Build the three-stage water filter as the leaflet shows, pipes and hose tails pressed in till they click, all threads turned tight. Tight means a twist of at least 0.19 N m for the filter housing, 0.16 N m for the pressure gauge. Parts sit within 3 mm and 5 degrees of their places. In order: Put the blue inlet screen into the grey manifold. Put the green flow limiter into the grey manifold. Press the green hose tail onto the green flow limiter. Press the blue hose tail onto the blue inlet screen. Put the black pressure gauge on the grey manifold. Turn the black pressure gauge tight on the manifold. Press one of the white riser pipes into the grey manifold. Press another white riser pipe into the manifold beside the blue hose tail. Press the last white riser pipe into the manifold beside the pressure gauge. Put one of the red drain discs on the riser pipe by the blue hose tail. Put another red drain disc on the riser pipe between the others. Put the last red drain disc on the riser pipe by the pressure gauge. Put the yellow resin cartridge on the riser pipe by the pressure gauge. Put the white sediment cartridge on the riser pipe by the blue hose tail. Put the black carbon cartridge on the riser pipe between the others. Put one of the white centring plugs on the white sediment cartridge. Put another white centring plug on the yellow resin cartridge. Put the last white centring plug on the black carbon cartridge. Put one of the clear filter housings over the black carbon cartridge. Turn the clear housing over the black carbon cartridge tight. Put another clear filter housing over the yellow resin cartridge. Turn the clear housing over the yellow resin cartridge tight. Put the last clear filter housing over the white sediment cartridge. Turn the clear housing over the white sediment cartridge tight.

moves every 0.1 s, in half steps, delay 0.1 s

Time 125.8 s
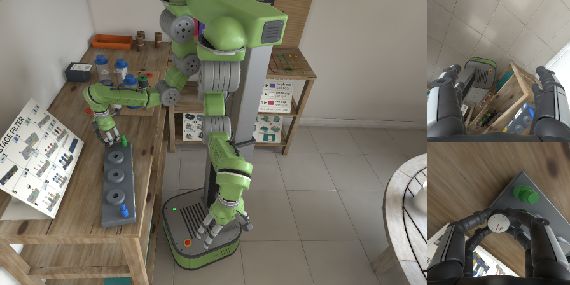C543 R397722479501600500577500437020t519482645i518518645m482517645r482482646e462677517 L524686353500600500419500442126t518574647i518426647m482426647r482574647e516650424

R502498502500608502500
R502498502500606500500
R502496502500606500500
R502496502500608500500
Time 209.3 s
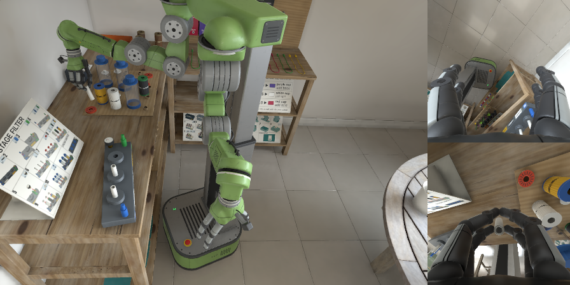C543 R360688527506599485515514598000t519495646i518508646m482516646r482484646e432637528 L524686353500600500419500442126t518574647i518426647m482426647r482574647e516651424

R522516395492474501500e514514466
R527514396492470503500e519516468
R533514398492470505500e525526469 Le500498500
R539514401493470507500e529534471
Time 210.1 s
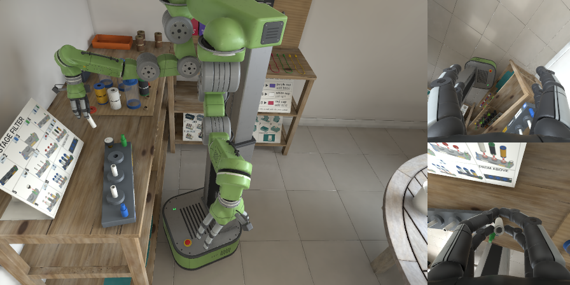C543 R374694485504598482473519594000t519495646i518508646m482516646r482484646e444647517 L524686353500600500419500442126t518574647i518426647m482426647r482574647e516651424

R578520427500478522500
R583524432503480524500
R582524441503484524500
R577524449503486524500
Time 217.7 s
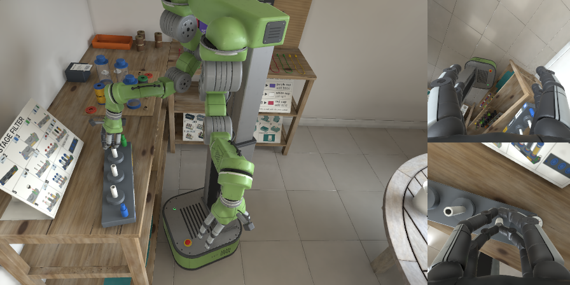C543 R406710458475596484445500584000t519493647i518505647m482506645r482494645e473663523 L525686353500600500419500442126t518574647i518426647m482426647r482574647e516651424

R500498504
R500496502t500501499i500497498m500498499r500502499
R500496502t500495500i500505500m500506500r500495500
Rt500488500i500514500m500514500r500487500
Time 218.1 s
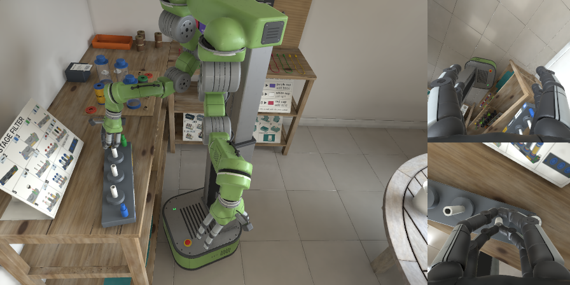C543 R406710458476596484445500584000t519492646i518505646m482506646r482493646e473663523 L524686353500600500419500442126t518574647i518426647m482426647r482574647e516651424

Rt500487501i500516501m500516501r500485501
Rt500491500m500512501
Ri500506500m500505500
Ri500501500r500499500
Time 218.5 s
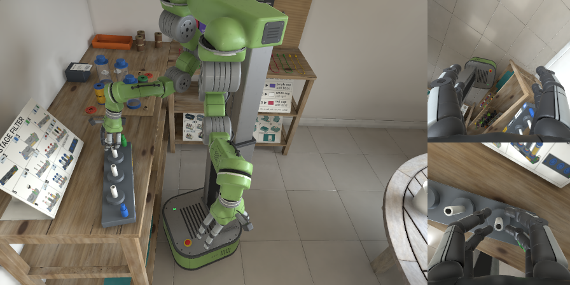C543 R406709458476596484445500584024t519480647i518520647m482521647r482480647e473663524 L524686353500600500419500442126t518574647i518426647m482426647r482574647e516651424

Rt500501500
R502504502t500501500m500499500
R502514502r500501500
R500522502
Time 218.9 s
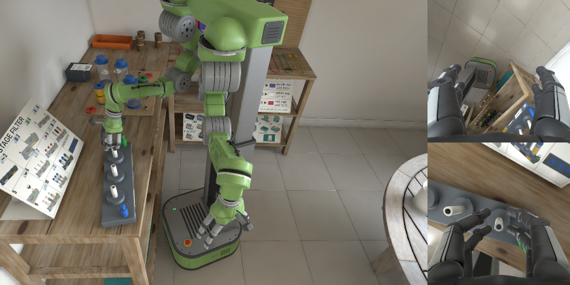C543 R406710458476596484445500584025t519480646i518521647m482521646r482478647e473663524 L524686353500600500419500442126t518574647i518426647m482426647r482574647e516651424

R500524502
R500522502i500498499m500499500r500502500
R500518502t500504499i500492498m500493498r500507498
R500510502t500502500i500498500m500498500r500502500
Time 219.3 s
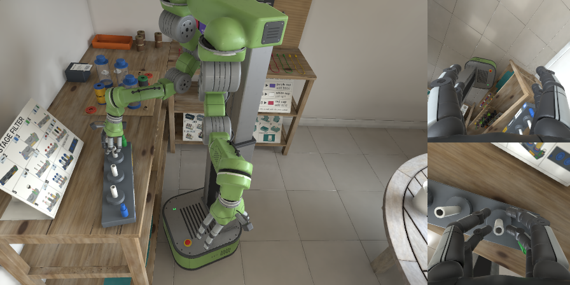C543 R406716458476596484445500584022t519480646i518518646m482519646r482481646e474664524 L524686353500600500419500442126t518574647i518426647m482426647r482574647e516651424

R502504502t500504499i500495498m500495498r500506498
Rt500508497i500489496m500489496r500512496
Rt500499501i500502501m500501501r500499501
Rt500501501i500500502m500503501r500497501
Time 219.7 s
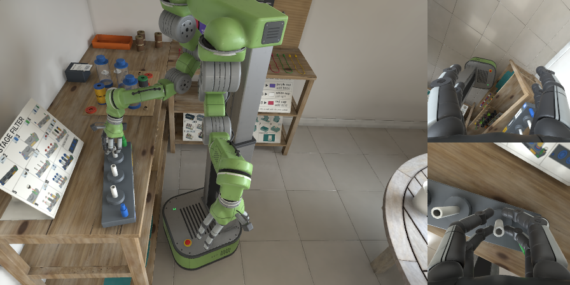C543 R406716458476596484445500584008t519487644i518511644m482516645r482485645e474665524 L524686353500600500419500442126t518574647i518426647m482426647r482574647e516651424

Rt500500502i500501503m500503501
Rt500503501i500497501
Rt500504500i500495500
Rt500505500i500495500
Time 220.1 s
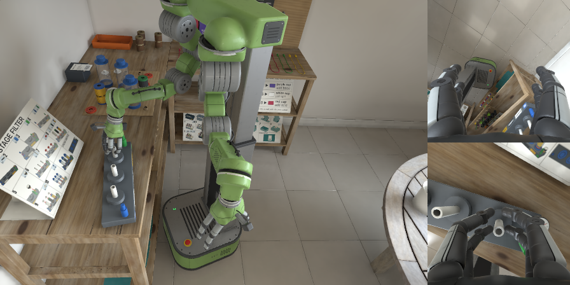C543 R406716458476596484445500584008t519487647i518511647m482519646r482481646e474665524 L524686353500600500419500442126t518574647i518426647m482426647r482574647e516651424

Rt500505500i500495500
Rt500504500i500495500
Rt500505500i500496500
Rt500501500i500497499m500498500r500503500
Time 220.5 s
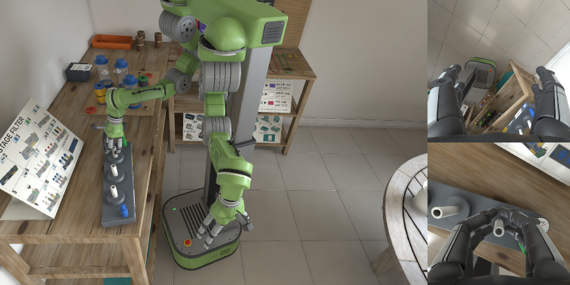C543 R406716458476596484445500584000t519492647i518507647m482519646r482481646e474665524 L524686353500600500419500442126t518574647i518426647m482426647r482574647e516651424

Rt500506497i500490495m500490497r500510497
Rt500503499i500497499m500496500r500504500
Rt500501499m500501500r500501500
Rt500503499i500494498m500497499r500504499
hold
R500496502t500504498
R500492502
R500488502
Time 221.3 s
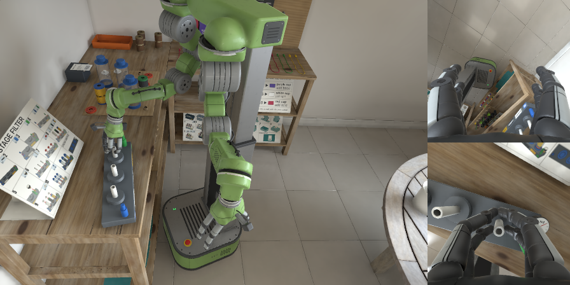C543 R406716458476596484445500584000t519493647i518505647m482517646r482484646e474665524 L524686353500600500419500442126t518574647i518426647m482426647r482574647e516651424

R500488502
R500490502t500504499
Ri500495497
hold
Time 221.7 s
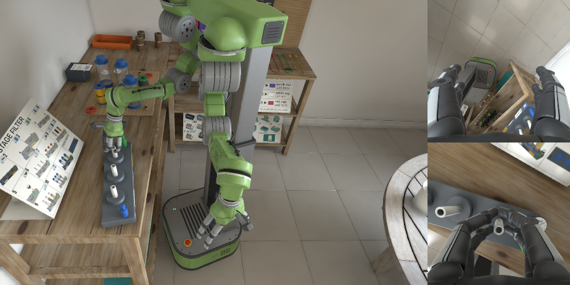C543 R406714458476596484445500584000t519493646i518505647m482516646r482484647e474664524 L524686353500600500419500442126t518574647i518426647m482426647r482574647e516651424

Rt500503498
Ri500495498
Rt500501498i500497498
Rt500495500i500504500m500499500r500501499
Rt500488501i500513501m500503501r500497500
Rt500487501i500515501r500496500
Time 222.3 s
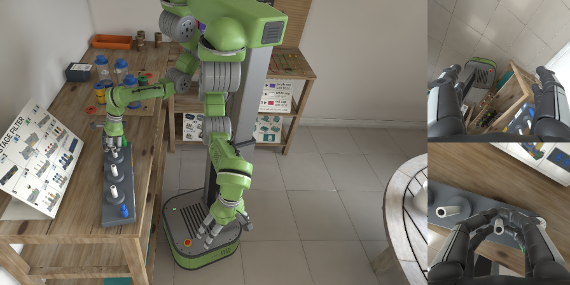C543 R406714458476596484445500584001t519490646i518507646m482517646r482483646e474664524 L524686353500600500419500442126t518574647i518426647m482426647r482574647e516651424

Rt500491500m500503500
Rt500497500m500502500
Ri500502500
Ri500500499
hold
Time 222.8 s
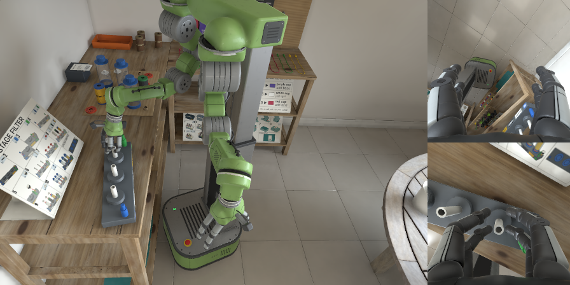C543 R406714458476596484445500584025t519480647i518520647m482520647r482480647e474664524 L524686353500600500419500442126t518574647i518426647m482426647r482574647e516651424

hold
R500486502
R498472504t500497500i500503501m500503500r500497500
R484462516506498495500t500492500i500509501m500509500r500491500
R463458528511498489500t500487500i500514500m500514500r500486500
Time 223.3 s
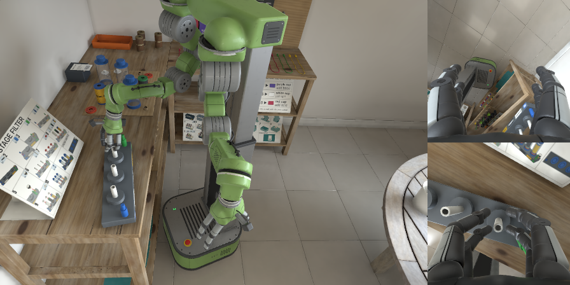C543 R405710459476596484445500584028t519478647i518521647m482521647r482479647e474663524 L524686353500600500419500442126t518574647i518426647m482426647r482574647e516651424

R441464545516498480500t500484500i500517500m500517500r500483500
R424476561520498478500
R417482572518496480500
R420486575516496482500
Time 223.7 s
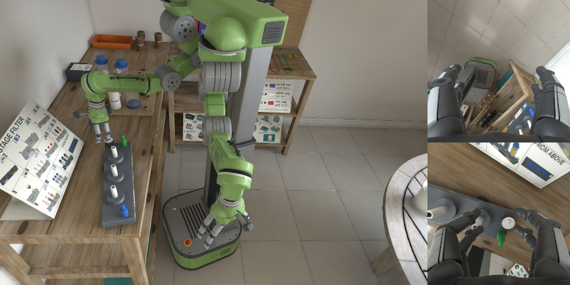C543 R389703472492600497443497582062t519461647i518539647m482539647r482461647e458656514 L524686353500600500419500442126t518574647i518426647m482426647r482574647e516651424

R428488580511496487500e435486491
R435490586505496493500
R442492591502496498500
R446494595500496500500
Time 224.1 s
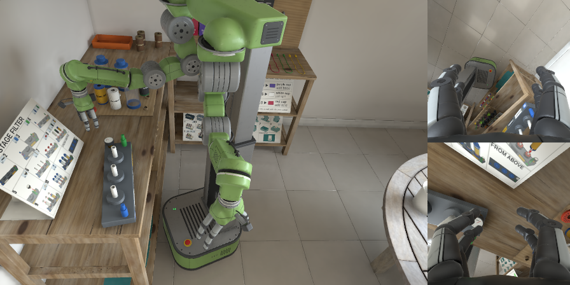C543 R374701490500600502440498580063t519460647i518540647m482540647r482460647e446653515 L524686353500600500419500442126t518574647i518426647m482426647r482574647e516651424

R450496596
R455498598502498502500
R461500599502498502500
R465502601e471508529 Le500498500
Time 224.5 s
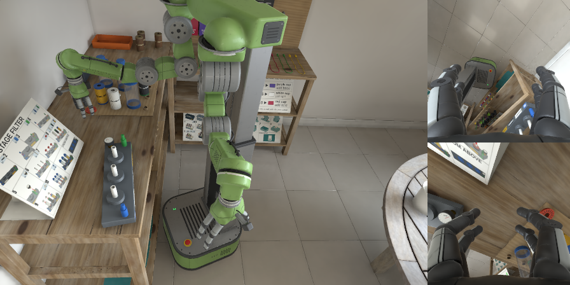C543 R364701512500600502438498579063t519460647i518540647m482540647r482460647e439652520 L524686353500600500419500442126t518574647i518426647m482426647r482574647e516651424

R465504604e469508532
R467506604e468504534
R469514602500500500500e466504536 Le500500500
R469522600
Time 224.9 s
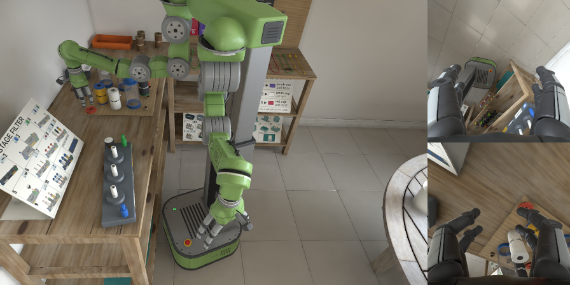C543 R356703534501600501438499579063t519460647i518540647m482540647r482460647e431653528 L524686353500600500419500442126t518574647i518426647m482426647r482574647e516651424

R470538592498500502500
R475554581
R483570562
R489578542500498502500
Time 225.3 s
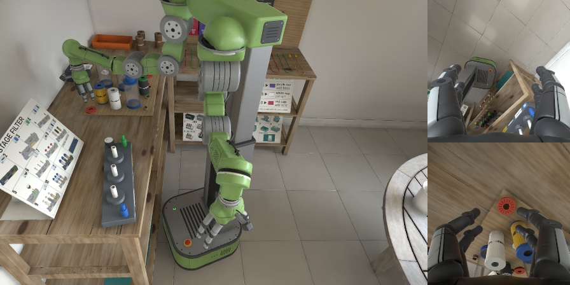C543 R350712551501600500438501579063t519460647i518540647m482540647r482460647e426654534 L524686353500600500419500442126t518574647i518426647m482426647r482574647e516651424

R494570521
R499554508
R502538500
R502524498
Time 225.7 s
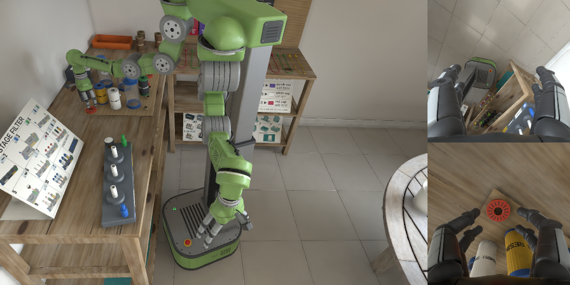C543 R349726555501600499438501578063t519460647i518540647m482540647r482460647e423657537 L524686353500600500419500442126t518574647i518426647m482426647r482574647e516651424

R502512498
hold
R502500500
R502500500
R502500500
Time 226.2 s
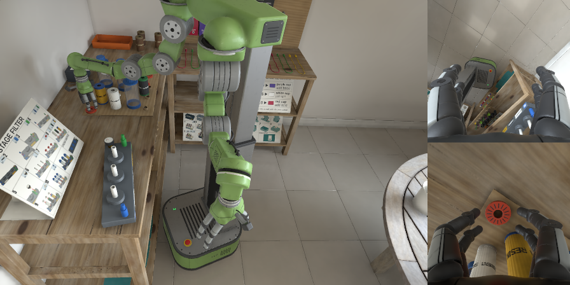C543 R349729555500600500438500578063t519460647i518540647m482540647r482460647e423658537 L524686353500600500419500442126t518574647i518426647m482426647r482574647e516651424

hold
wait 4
R504498498
hold
hold
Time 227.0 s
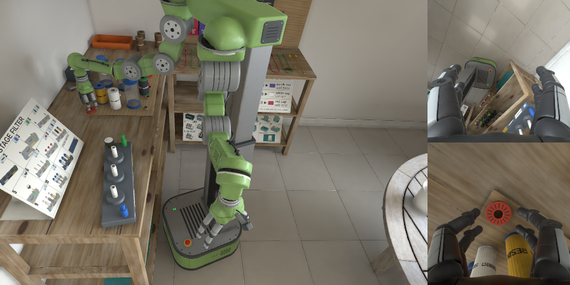C543 R349729555500600500438500578063t519460647i518540647m482540647r482460647e424658537 L524686353500600500419500442126t518574647i518426647m482426647r482574647e516651424

hold
R502508500
R502520498
R502526498
R504526500500502502500t500501500i500499500m500499500r500501500
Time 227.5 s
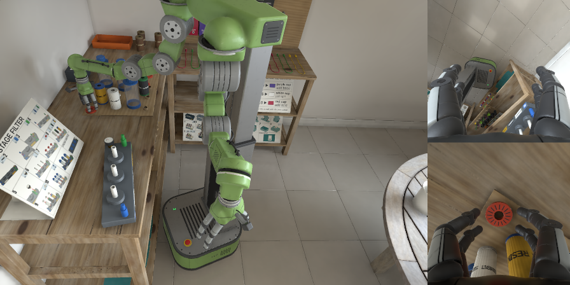C543 R349731555500600500438500578063t519460647i518540647m482540647r482460647e423659537 L524686353500600500419500442126t518574647i518426647m482426647r482574647e516651424

R502520500t500505499i500493499m500493499r500507499
R502514500t500501500i500498500m500498500r500502500
R502506500
hold
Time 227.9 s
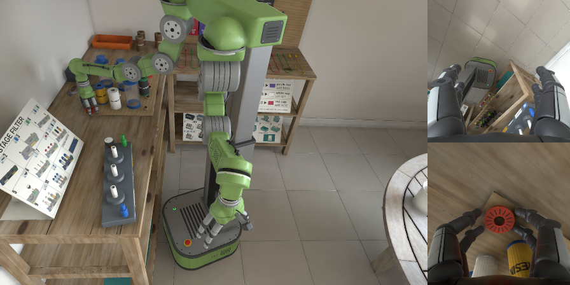C543 R349736555500600500438500579057t519463646i518536646m482536646r482464646e423660537 L524686353500600500419500442126t518574647i518426647m482426647r482574647e516651424

Ri500503500m500503500r500498500
Rt500503500i500498500m500498500r500502500
Rt500509500i500491500m500491500r500508500
Rt500502500i500498500m500498500r500501500
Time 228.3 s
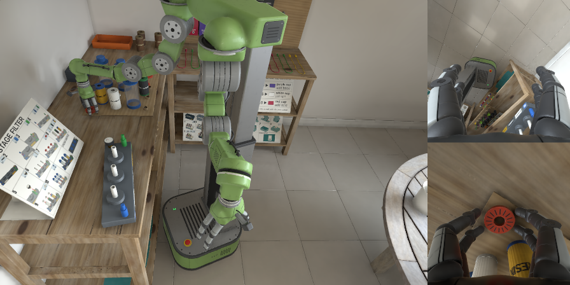C543 R349736554499600500438500579054t519465647i518535646m482535646r482465646e423660537 L524686353500600500419500442126t518574647i518426647m482426647r482574647e516651424

Rt500505499i500492499m500492499r500509499
Rt500510498i500485497m500485497r500516497
Rt500516497i500478495m500478495r500523495
hold
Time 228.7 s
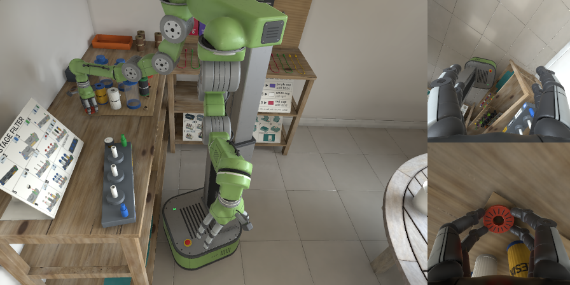C543 R349736554500600500438500579041t519470646i518527646m482527645r482473645e423660537 L524686353500600500419500442126t518574647i518426647m482426647r482574647e516651424

Rt500512497m500485496
hold
hold
R502486502
R502468500
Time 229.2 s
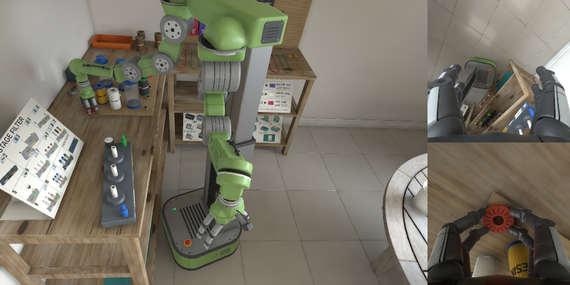C543 R349736554500600500438500579039t519472646i518526646m482526645r482473646e423660537 L524686353500600500419500442126t518574647i518426647m482426647r482574647e516651424

R504442496
R509420489500498498500
R515406474502498496500
R522404459e510478481
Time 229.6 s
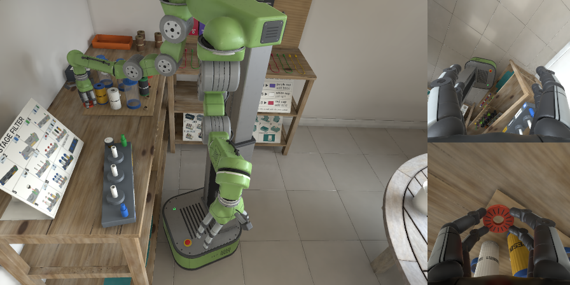C543 R350722553500600500438500578039t519472646i518527646m482526645r482473646e425658536 L524686353500600500419500442126t518574647i518426647m482426647r482574647e516651424

R528416443501498494500e513482474
R534432428501498492500
R541450415503496490500
R546464406503496490500
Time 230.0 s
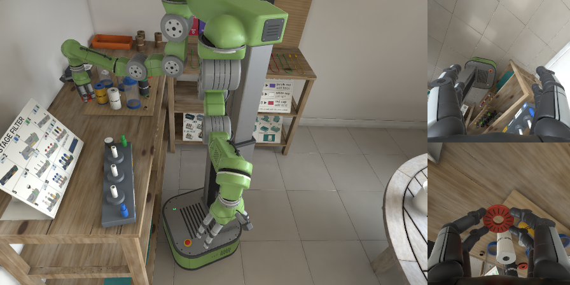C543 R356705539503600502437500577039t519472646i518527646m482526645r482473646e430654530 L524686353500600500419500442126t518574647i518426647m482426647r482574647e516651424

R545478402501496492500
R547488402501494492500
R547494400499492494500
R547500400500492496500
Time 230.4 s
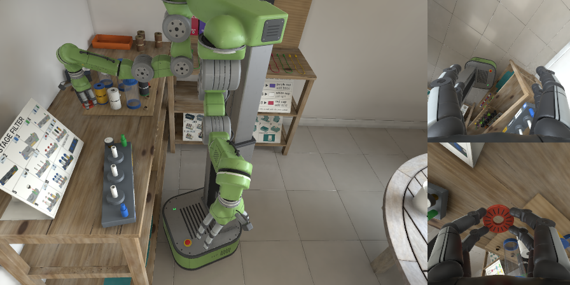C543 R368701515508600505433502574039t519472646i518527646m482526645r482473646e439650521 L524686353500600500419500442126t518574647i518426647m482426647r482574647e516651424

R547506400500492496500e527504471
R547508400500492498500
R545510402500492500500
R545510402498492500500
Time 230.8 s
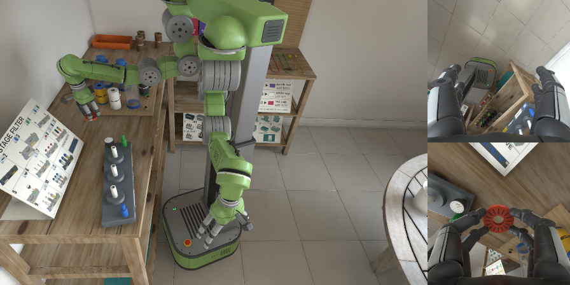C543 R376702496508599506429501570039t519472646i518527646m482526645r482473646e444651516 L524686353500600500419500442126t518574647i518426647m482426647r482574647e516651424

R547512402498494500500
R547512402498496500500e515504472
R548510404500496500500e511504471
R548506404500496500500e509500469
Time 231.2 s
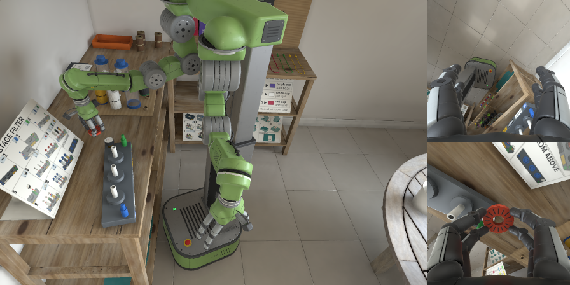C543 R387705475507600507426501567039t519472646i518527646m482526645r482473646e448652510 L524686353500600500419500442126t518574647i518426647m482426647r482574647e516651424

R550504404498496500500e506496467
R550504404e506496465
R552504404498498502500e504494461
R550500406e504492459
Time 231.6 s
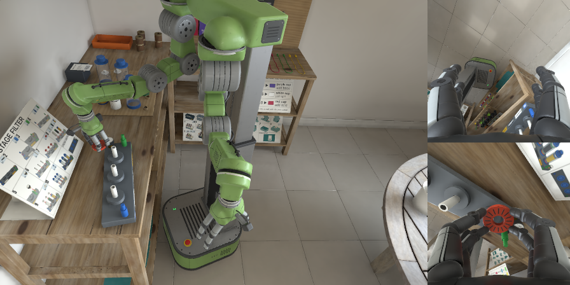C543 R399706451506600507424499565039t519472646i518527646m482526645r482473646e450651500 L524686353500600500419500442126t518574647i518426647m482426647r482574647e516651424

R550498408496498502500e503492457
R550496408494498503500e505492455
R552496408494496503500e505494453
R552494408494496503500e507492451
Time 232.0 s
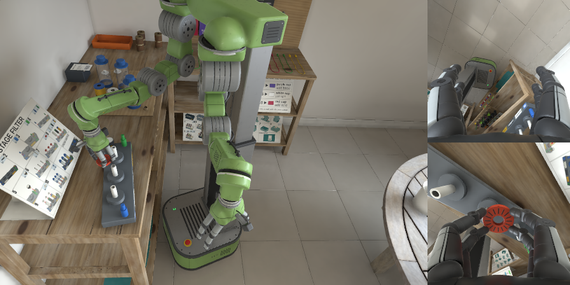C543 R409706432504600506423499564039t519472646i518527646m482526645r482473646e451649493 L524686353500600500419500442126t518574647i518426647m482426647r482574647e516651424

R549494412492496503500
R546496422492494503500
R539500435492496503500
R529502451494496503500
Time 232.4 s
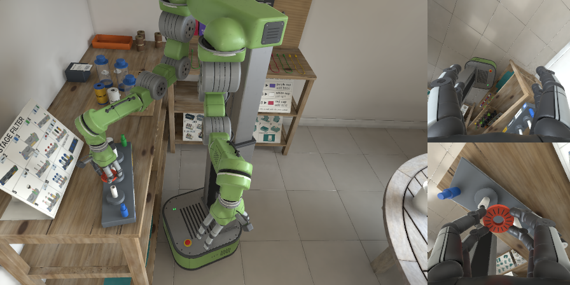C543 R420706412501600502421500561039t519472646i518527646m482526645r482473646e453646480 L524686352500600500419500442126t518574647i518426647m482426647r482574647e516651424

R519506470496498502500
R511508487496498502500
R504508498t499511497i501484495m501485496r501517495
R500506502498500500500
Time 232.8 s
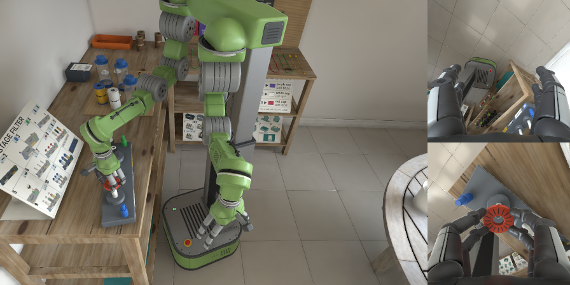C543 R423707407500600500420500560039t519472646i518527646m482526645r482473646e454646478 L524686353500600500419500442126t518574647i518426647m482426647r482574647e516651424

R500506504i501484495m501485496r501517495
Ri501484496m501485496r501517495
R502502502i501484496m501485496r501517495
Ri501484496m501485496r501517495
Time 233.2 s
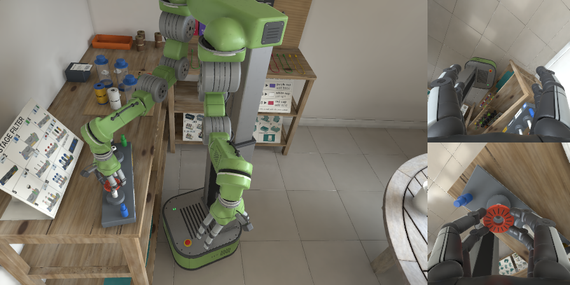C543 R423709407500600500420500560039t519472646i518527646m482526646r482473646e454647478 L524686353500600500419500442126t518574647i518426647m482426647r482574647e516651424

R500500504i501484495m501485496r501517495
R500500504i501484495m501485496r501517495
Ri501484495m501485496r501517495
Ri501484495m501485496r501517495
Ri501484495m501485496r501517495
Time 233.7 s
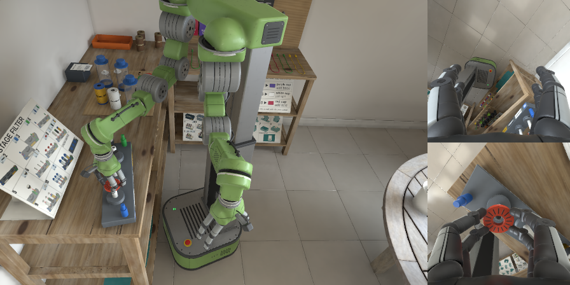C543 R423709407500600500420500560039t519472646i518527646m482526646r482473646e454648478 L524686353500600500419500442126t518574647i518426647m482426647r482574647e516651424

Ri501484495m501485496r501517495
Ri501484495m501485496r501517495
Ri501484495m501485496r501517495
Ri501484495m501485496r501517495
Ri501484495m501485496r501517495
R500500504i501484496m501485496r501517495
R501500506i501484496m501485496r501517495
Ri502484495m502485496r501517495
Ri502484495m502485496r501517495
R500498502i502484495m502485496r502517495
Ri502484495m502485496r502517495
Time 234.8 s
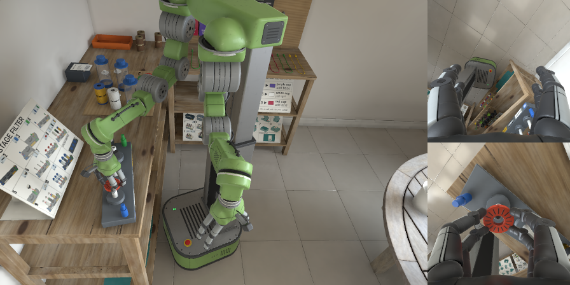C543 R423709407500600500420500560039t519472646i518527646m482526646r482473646e454648479 L524686353500600500419500442126t518574647i518426647m482426647r482574647e516651424

R500500502i502484495m502485496r502517495
R500504502i502484495m502485496r502517495
R500506502i502484495m502485496r502517495
R500506504i502484495m502485496r502517495
R500506504i502484495m502485496r502517495
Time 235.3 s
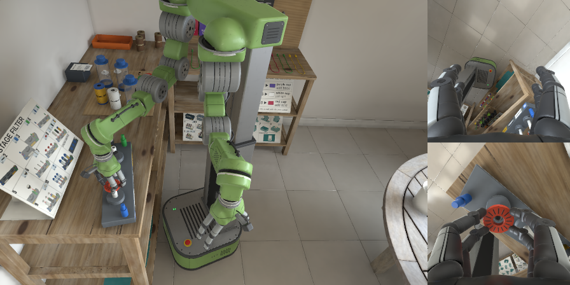C543 R422710407500600500420500560039t519472646i518527646m482526646r482473646e454648478 L524686353500600500419500442126t518574647i518426647m482426647r482574647e516651424

R500508504i502484495m502485496r502517495
R500508502i502484495m502485496r502517495
R500506502i502484495m502485496r502517495
R500504504i502484496m502485496r502517495
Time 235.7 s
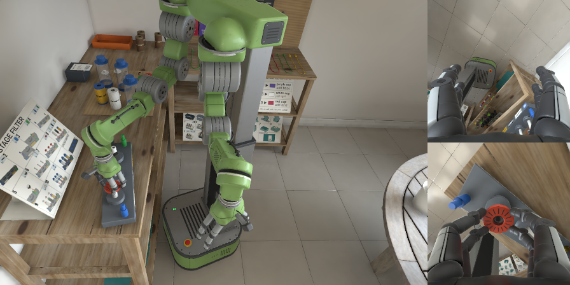C543 R422712407500600500420500560039t519472646i518526646m482526646r482473646e454649478 L524686353500600500419500442126t518574647i518426647m482426647r482574647e516651424

Ri502484496m502485496r502517495
Ri502484495m502485496r502517495
Ri502484495m502485496r502517495
Ri502484495m502485496r502517495
R502502502i502484495m502485496r502518495
R502508502i502484495m502485496r502518495
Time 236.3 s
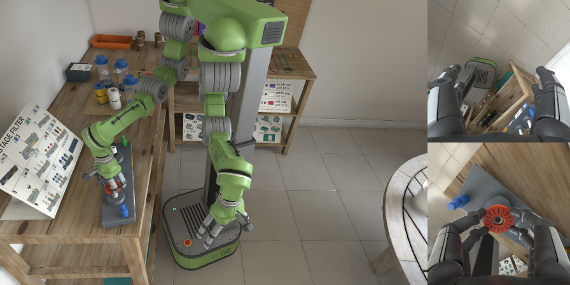C543 R422713407500600500420500560039t519472646i518526646m482526646r482473646e454649478 L524686353500600500419500442126t518574647i518426647m482426647r482574647e516651424

R500518502i502484495m502485496r502517495
R500526502i502484495m502485496r502517495
R500530504i502484495m502485496r502517495
R500532504i502484496m502485496r502517495
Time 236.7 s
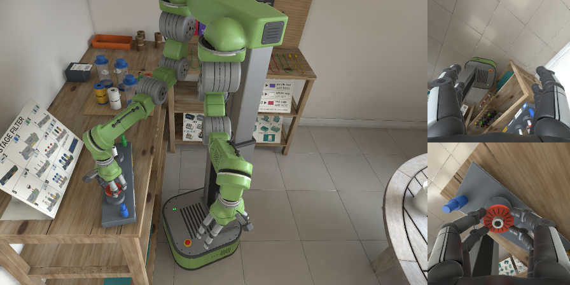C543 R422717407500600500420500560039t519472646i518526646m482526646r482473646e454650478 L524686353500600500419500442126t518574647i518426647m482426647r482574647e516651424

R500530502i502484496m502485496r502517495
R500522502i502484495m502485496r502517495
R500514504i502484495m502485496r502517495
R500508504i502484495m502485496r502517495
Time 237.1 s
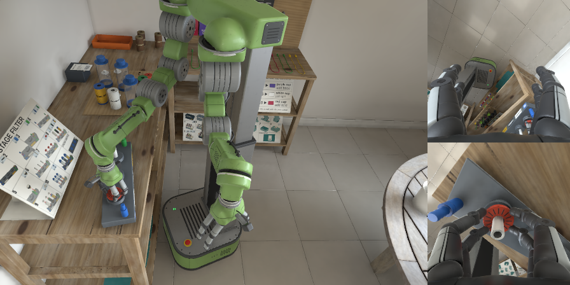C543 R422724407500600500420500560039t519472646i518526646m482526646r482473646e454653478 L524686353500600500419500442126t518574647i518426647m482426647r482574647e516651424

R500504504i502484495m502485496r502517495
Ri502484495m502485496r502518495
Ri502484495m502485496r502518495
R500500502i502484495m502485496r502518495
Ri502484496m502485496r502518495
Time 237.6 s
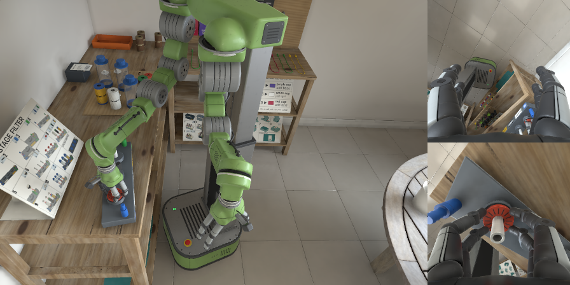C543 R422725407500600500420500560039t519472646i518526646m482526646r482473646e454653478 L524686353500600500419500442126t518574647i518426647m482426647r482574647e516651424

Ri502484496m502485496r502518495
Rt500505499i501492498m501492499r501509498
Rt500499500i500499500m500499500r500501500
Ri500501500m500501500r500499500
Rt500499500i500501500m500501500r500499500
Rt500499500i500502500m500502500r500499500
